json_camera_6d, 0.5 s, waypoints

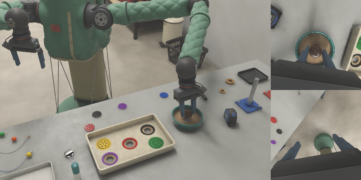R -465 -116 1179, 0 79 61, -98 -12 16, 110. L 232 99 1176, 11 91 40, -92 25 -32, 44. Camera 852, -1 -79 -61
{"right": {"position": [-0.465, -0.116, 1.179], "rotation": [-0.196, 0.600, -0.776, -0.981, -0.116, 0.158], "gripper": 0.110}, "left": {"position": [0.232, 0.099, 1.176], "rotation": [0.387, 0.333, -0.860, -0.916, 0.249, -0.316], "gripper": 0.044}}

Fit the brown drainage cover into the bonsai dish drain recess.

{"right": {"position": [-0.465, -0.116, 1.179], "rotation": [-0.197, 0.599, -0.776, -0.980, -0.116, 0.159], "gripper": 0.110}, "left": {"position": [0.232, 0.120, 1.192], "rotation": [0.389, 0.335, -0.858, -0.915, 0.251, -0.317], "gripper": 0.039}}
